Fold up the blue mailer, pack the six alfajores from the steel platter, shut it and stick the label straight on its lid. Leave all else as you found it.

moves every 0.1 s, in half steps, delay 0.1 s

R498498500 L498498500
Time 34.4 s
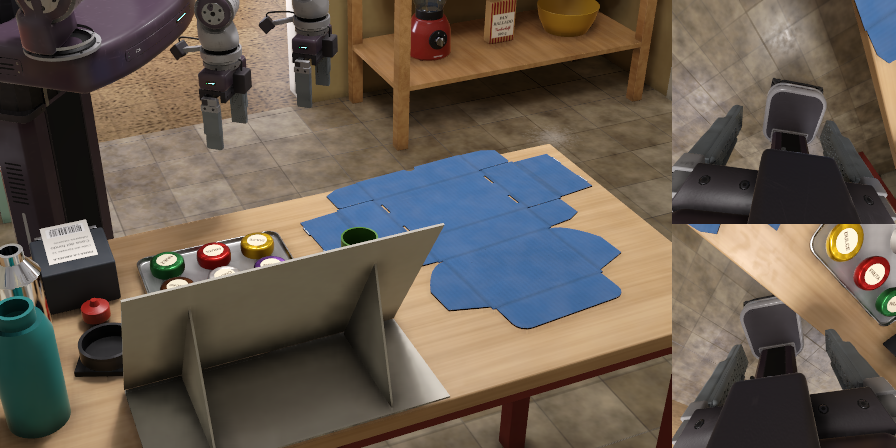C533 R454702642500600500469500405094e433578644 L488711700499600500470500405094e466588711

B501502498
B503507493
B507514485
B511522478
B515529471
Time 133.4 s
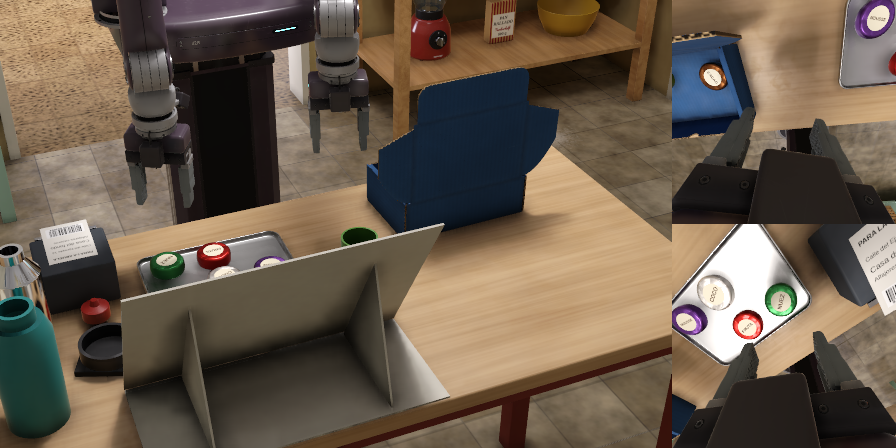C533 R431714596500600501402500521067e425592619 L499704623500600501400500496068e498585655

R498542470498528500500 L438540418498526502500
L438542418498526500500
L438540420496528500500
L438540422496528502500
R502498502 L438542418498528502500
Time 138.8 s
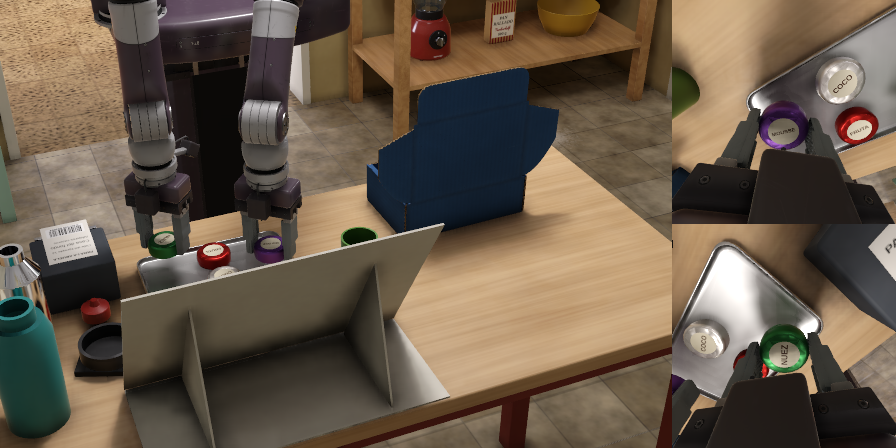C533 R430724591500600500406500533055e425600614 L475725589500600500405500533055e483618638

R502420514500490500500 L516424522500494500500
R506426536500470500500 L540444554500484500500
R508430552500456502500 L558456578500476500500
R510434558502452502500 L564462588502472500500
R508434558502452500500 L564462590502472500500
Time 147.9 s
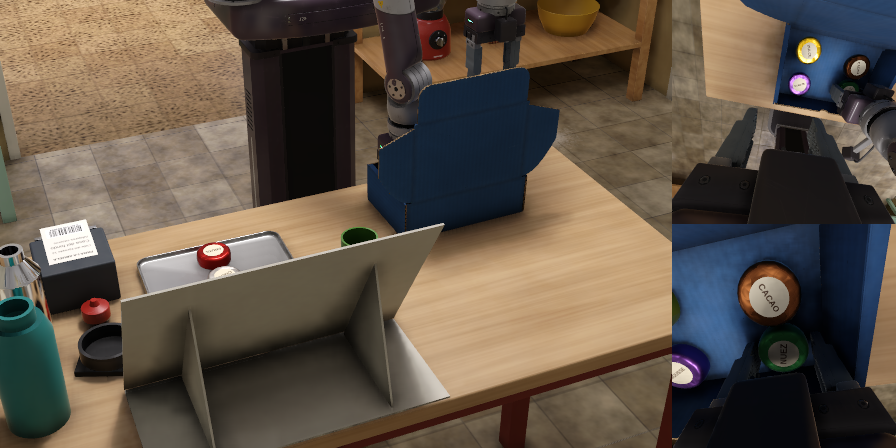C533 R531738644500600500408500460062e512616661 L569688663500600500409500460062e556573700

hold
hold
R500496502
R500480502
R502462502
R502444502
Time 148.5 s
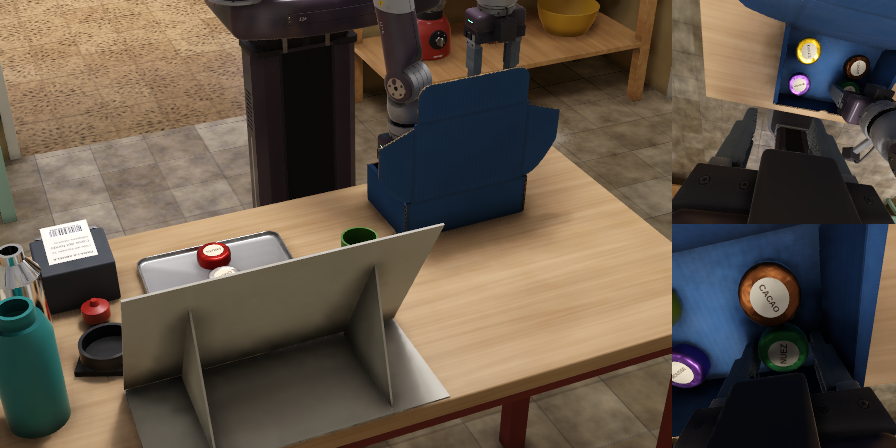C533 R532736644500600500408500460062e511613661 L569688663500600500409500460062e556573700

R504430504
R506422504
R504418504 L498494504
R494412500 L498468510
R478414498 L498448518
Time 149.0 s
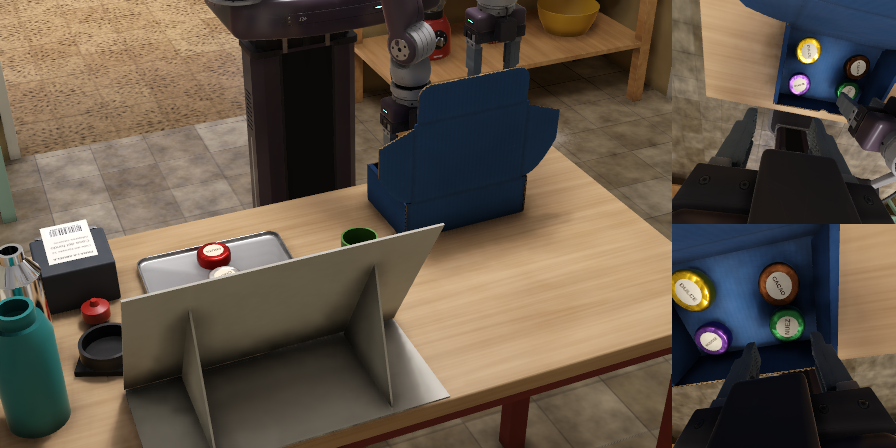C533 R533716645501600500409501460062e506595666 L569687663500600500409500460062e555571702

R448428498 L496462526
R422448498500500502503 L496490528500500500503
R408458494 L496506528
R406464494 L498512530
R404466494 L498516534
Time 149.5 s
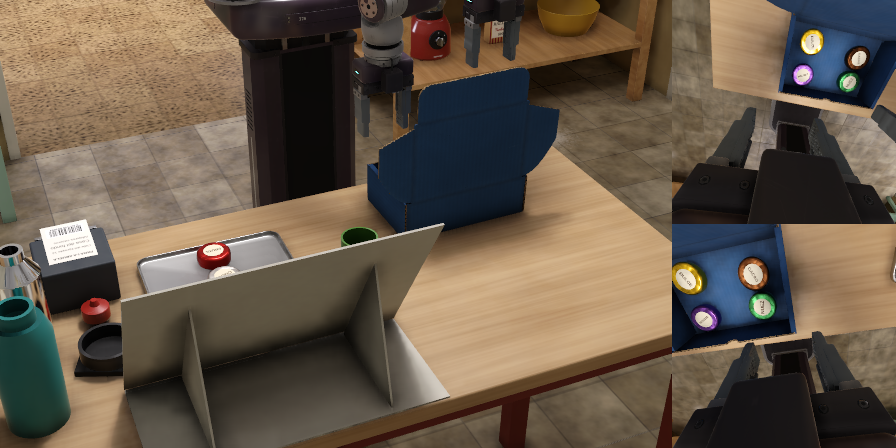C533 R516700644501600500409501459065e491580668 L569682670500600500408500460065e554568708

R404466496 L498516536
R404464496 L496518538
R404464496 L496518538500500500503
R404466496500502502503 L498516538
R412468496 L500516534
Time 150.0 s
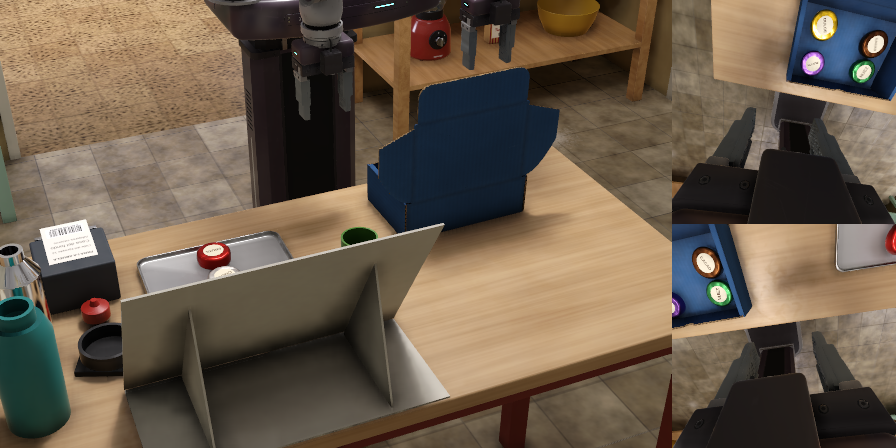C533 R490691643501600500409501460065e473570670 L568687679500600500409500460068e555568710

R444480498 L500510522
R478492500
R496498500 L500498502
hold
hold
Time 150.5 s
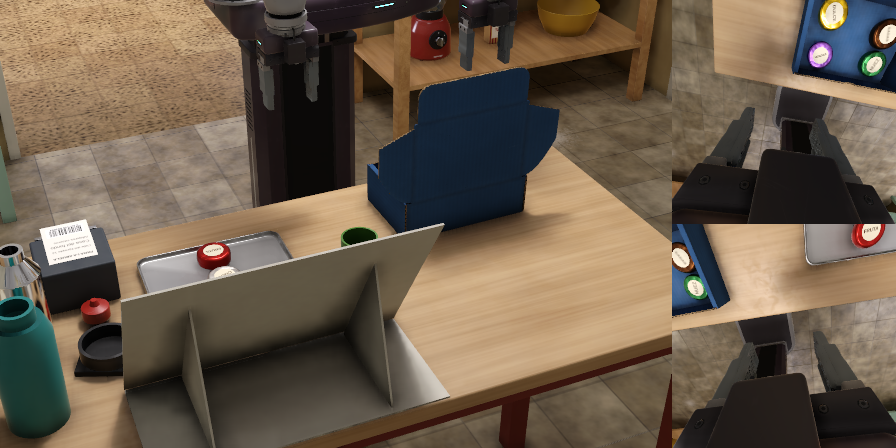C533 R481687642501600500408500460068e469568672 L568689683500600500409500460068e556568711

hold
hold
hold
B500497500
B502487499
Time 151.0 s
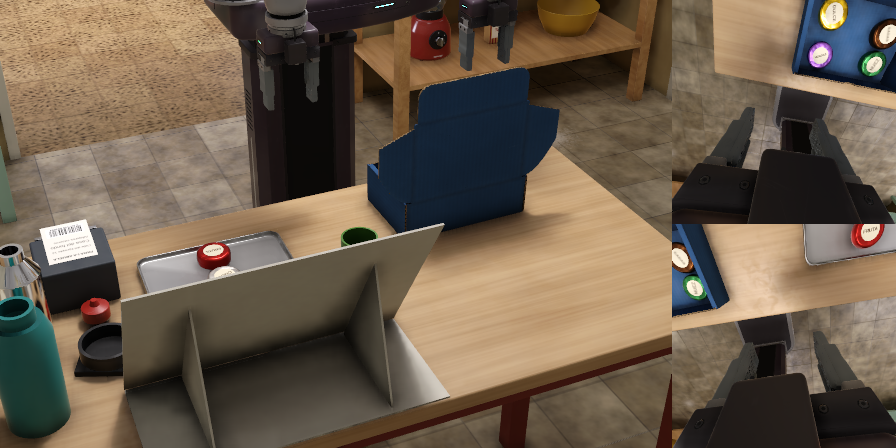C533 R481687642500600500408500460068e468568672 L568689683500600500408500460068e555568710

B504474497
B506461495
B507450494
B508443494
B508440494
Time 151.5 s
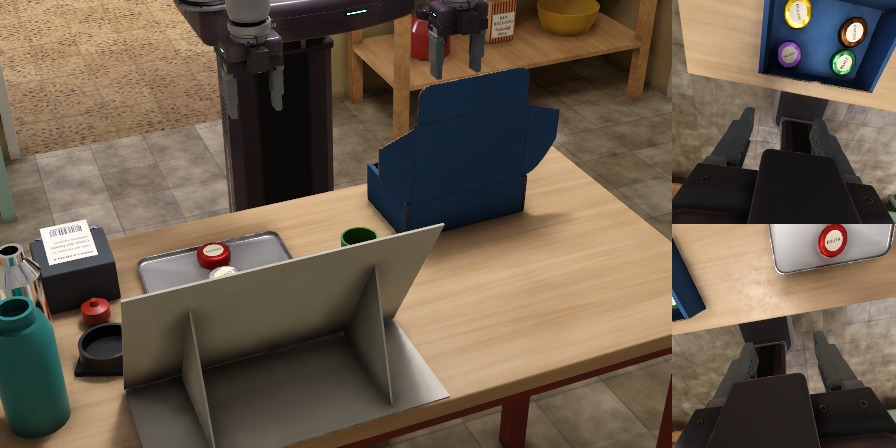C533 R460688631500600500408500462068e448568660 L548689670500600500408500461068e536568698

B508440493
B507445494
B506452495
B505462496
B504475497
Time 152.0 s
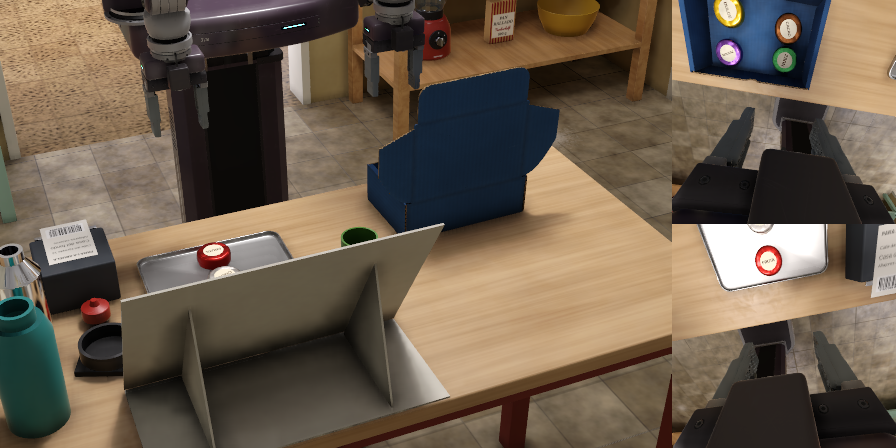C533 R433688617501600500407501464068e423568647 L522688654500600500407500463068e511568683

B502489498
hold
hold
hold
hold
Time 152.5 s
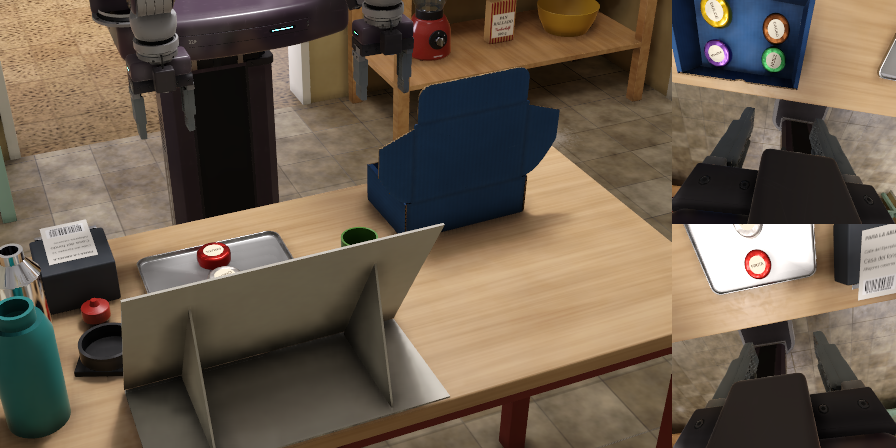C533 R431687616500600499407500464068e420568646 L521689653500600500407500463068e509568681

hold
hold
hold
hold
R482518474 L466514478
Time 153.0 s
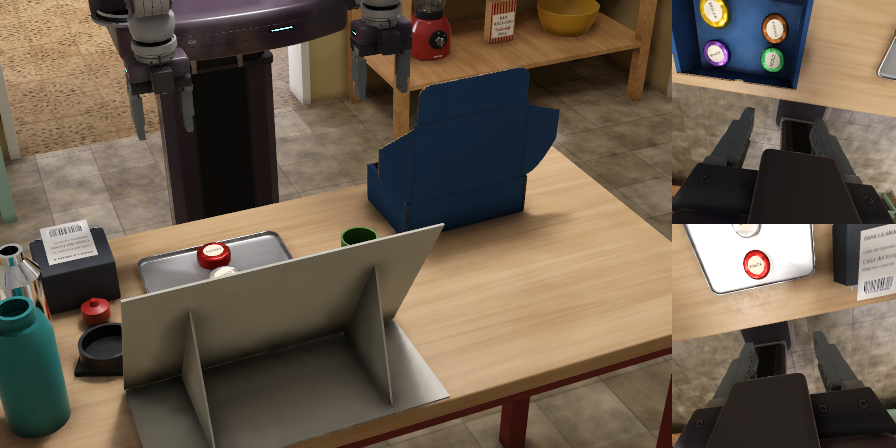C533 R431687616500600500407500464068e420568646 L520689653500600500407500463068e509568681

R460538444 L430530450
R450546430 L414536438
R450546428 L412538438
R454544432 L416536442
R454544434 L416536444
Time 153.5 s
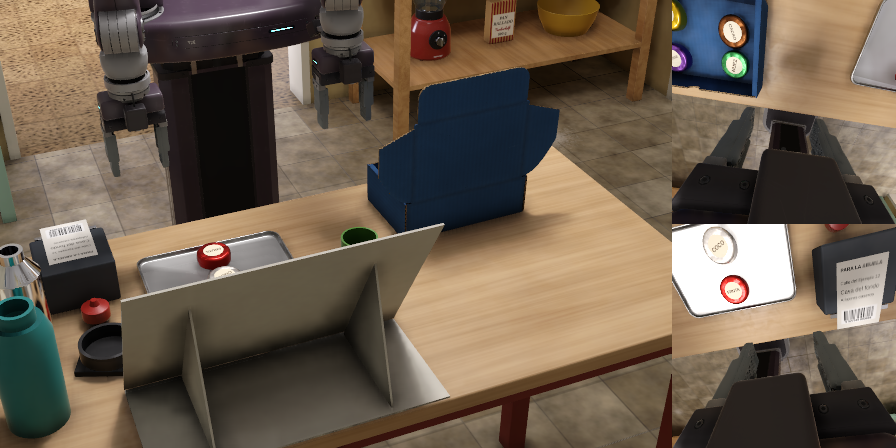C533 R419699599501600501407501464068e415579629 L500698637501600501407501463068e498577666

R454544436 L416536444
R454544434 L416536442
R454544430 L418536440
R456542436 L418536440
R472526462 L418536442498500504500
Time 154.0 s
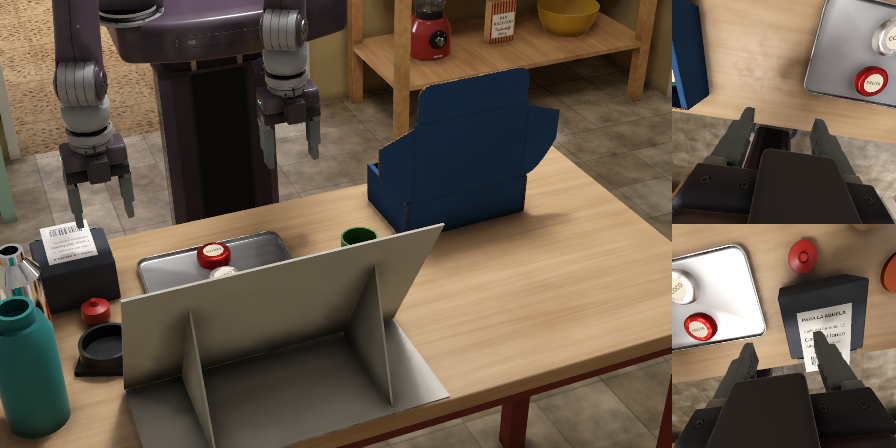C533 R407711581501600501407501464068e407594616 L478708621501600501407502463068e483589655

L416536442
L418534444
L420534444498502502500
L418536442
L422534446
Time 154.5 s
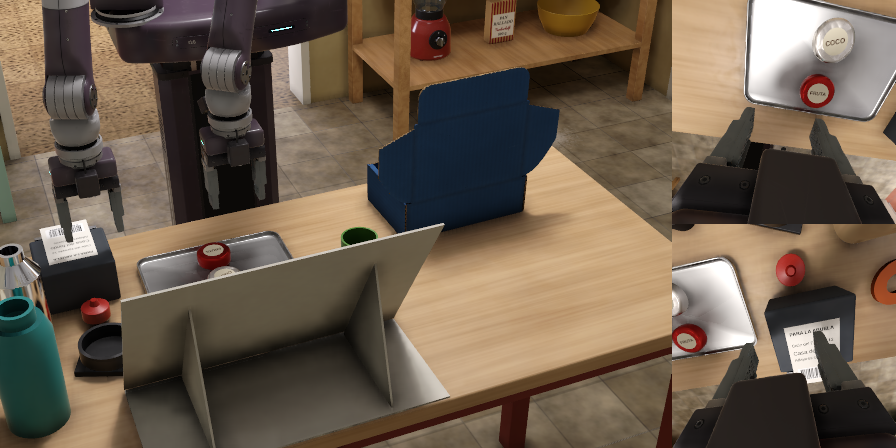C533 R405712579500600500407500464068e407595615 L456718605501600501407501464068e470607647

L450522466
R502498502
hold
hold
L502534498
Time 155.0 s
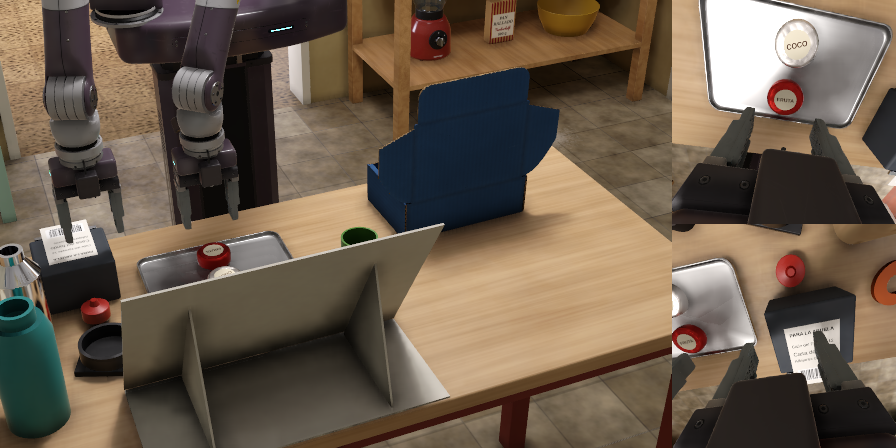C533 R406712579500600500407500464068e407595615 L450721601500600500407500464068e467612645

L504568496
L504568496
L502550500500500500497
L500540502
L500534504
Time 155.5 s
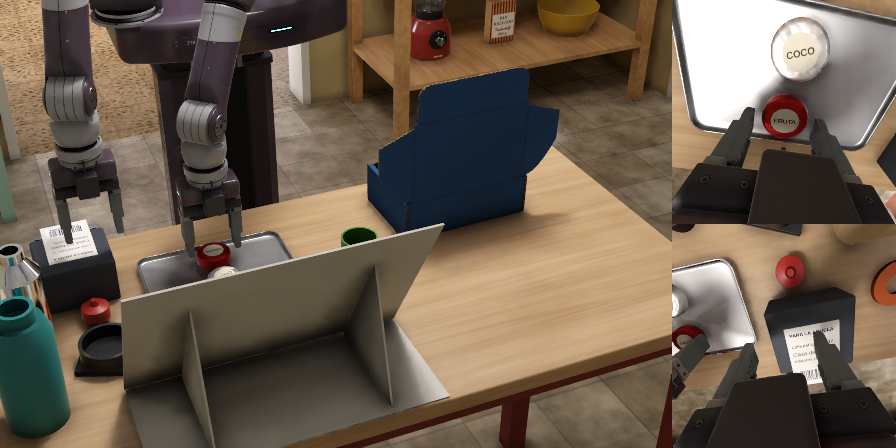C533 R405713579500600500407500464068e407595615 L450737600500600501407501464068e466626643

L502518502
L502504502
hold
L500498504500500500497
hold
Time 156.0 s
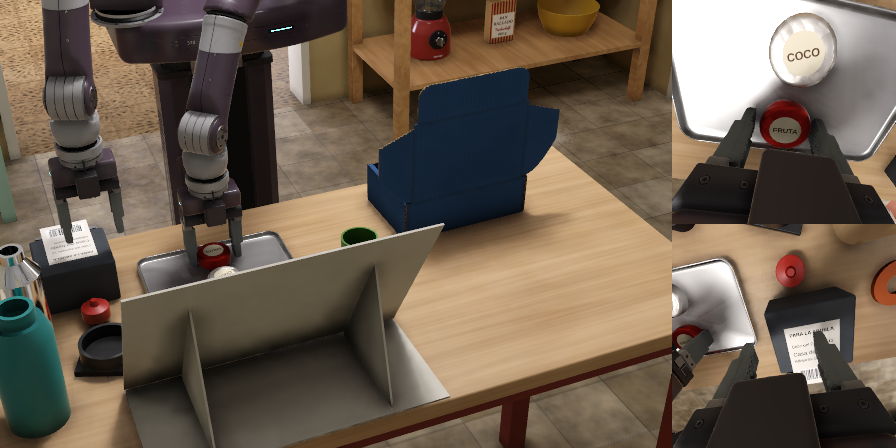C533 R405713579500600500407500464068e407595615 L450739600500600500407500464062e466628642

L500500502498500500497
hold
L502498502500500500497
hold
L502498502500500502497
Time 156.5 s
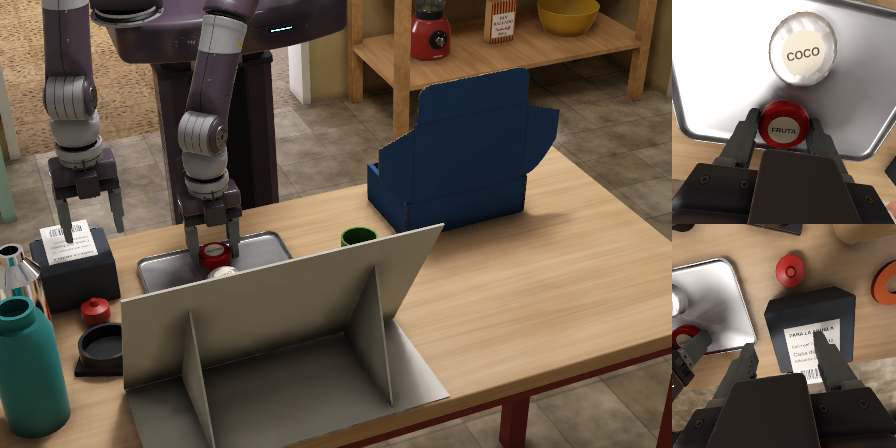C533 R405713579500600500407500464068e407595615 L450739600500600500407500464057e466628642

hold
L500498502500500500500
L500498502500500500497
hold
hold
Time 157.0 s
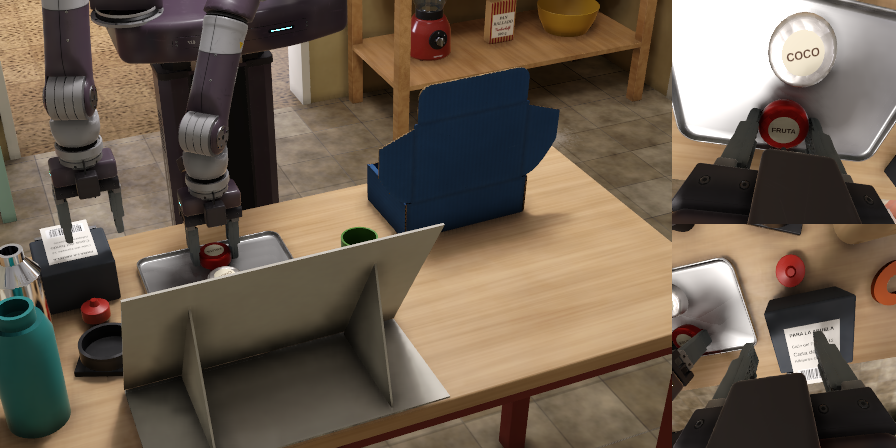C533 R405713579500600500407500464068e407595615 L450739600500600500407500464055e467629642

L502476504
L502454504
L500438502
L500430502
L502418502
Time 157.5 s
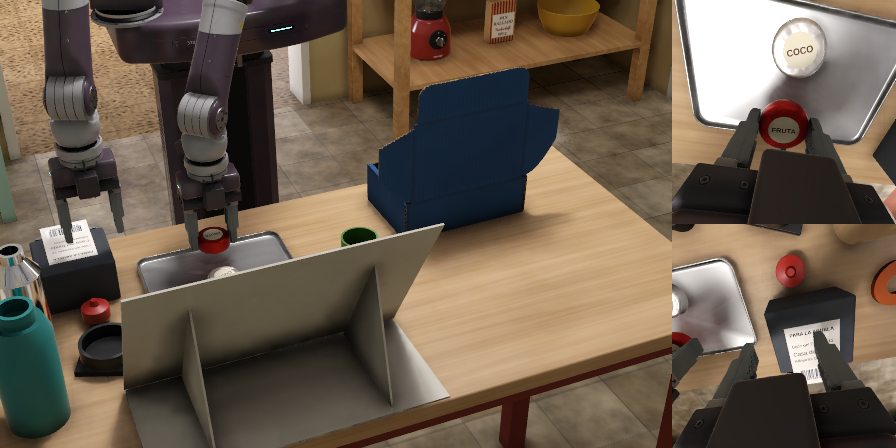C533 R405713579500600500407500464068e407595615 L450728600499600500407499464055e467618644

R506498502 L508418508
R540502504 L534434528
R576508504 L566456550
R594512506 L582464562
R596512506 L586466566
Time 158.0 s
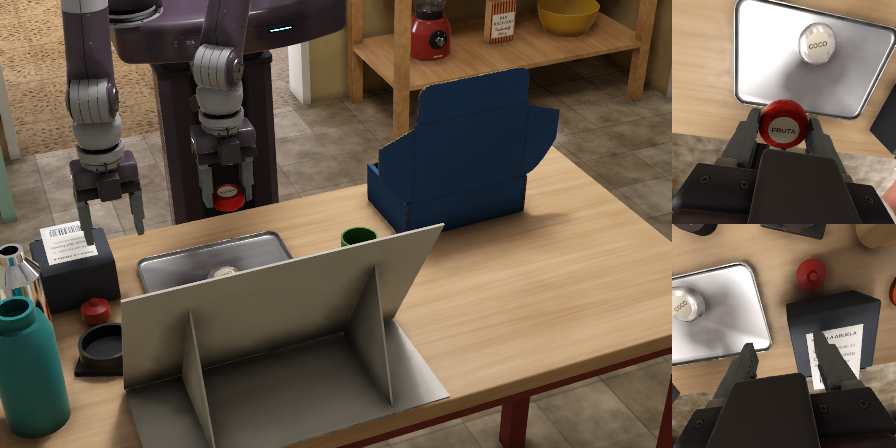C533 R419715579500600500407500464068e416597615 L461712608499600499407499464055e475599650

R594510506 L584466566
R592512506 L580466564
R594512504 L582466564
R594512504 L582468564
R596510504 L584468566
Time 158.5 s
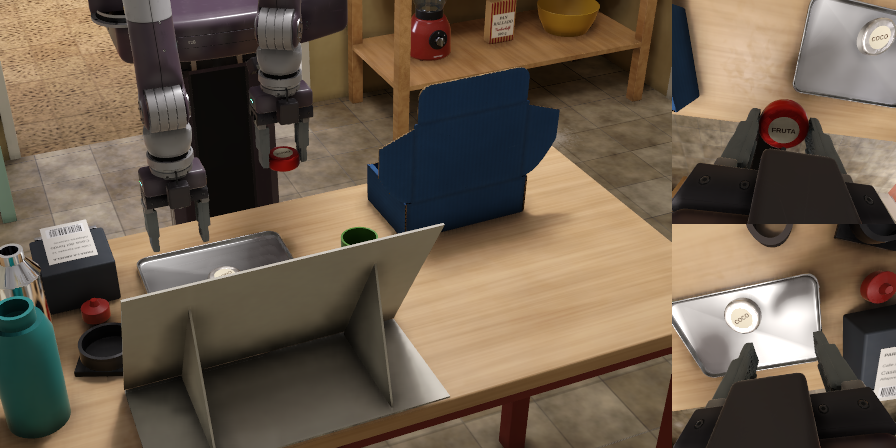C533 R444718580499600500407499464068e432602616 L483704625499600499407498464055e488584659

R588510504 L584466566
R554506504 L582466564502500496500
R520500502 L582466564
L580466566
L582466566
